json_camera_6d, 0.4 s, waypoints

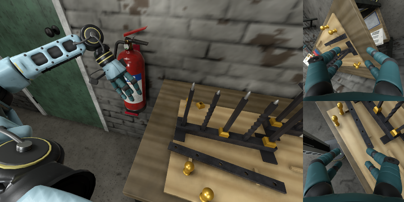R 407 249 258, -40 31 86, 72 -48 50, 59, tips 18 -38 131, 19 37 131, -19 38 131, -19 -38 131. L -77 -26 516, 51 77 38, -50 -9 86, 58, tips 18 37 131, 19 -37 131, -19 -37 131, -19 37 131. Base. Head 34 44. Camera 552, 0 -72 -69
{"right": {"position": [0.407, 0.249, 0.258], "rotation": [-0.573, -0.819, 0.029, 0.716, -0.483, 0.504], "gripper": 0.059, "thumb": [0.018, -0.038, 0.131], "index": [0.019, 0.037, 0.131], "middle": [-0.019, 0.038, 0.131], "ring": [-0.019, -0.038, 0.131]}, "left": {"position": [-0.077, -0.026, 0.516], "rotation": [-0.702, 0.627, -0.338, -0.498, -0.093, 0.862], "gripper": 0.058, "thumb": [0.018, 0.037, 0.131], "index": [0.019, -0.037, 0.131], "middle": [-0.019, -0.037, 0.131], "ring": [-0.019, 0.037, 0.131]}, "base": [0.000, 0.000, 0.000], "head": [0.587, 0.761]}

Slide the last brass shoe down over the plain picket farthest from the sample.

{"right": {"position": [0.406, 0.248, 0.258], "rotation": [-0.572, -0.820, 0.028, 0.716, -0.482, 0.505], "gripper": 0.059, "thumb": [0.019, -0.038, 0.131], "index": [0.019, 0.038, 0.131], "middle": [-0.019, 0.038, 0.131], "ring": [-0.019, -0.038, 0.131]}, "left": {"position": [0.008, -0.038, 0.530], "rotation": [-0.909, 0.250, 0.333, 0.129, -0.590, 0.797], "gripper": 0.059, "thumb": [0.018, 0.038, 0.131], "index": [0.019, -0.038, 0.131], "middle": [-0.019, -0.037, 0.131], "ring": [-0.019, 0.037, 0.131]}, "base": [0.000, 0.000, 0.000], "head": [0.587, 0.761]}
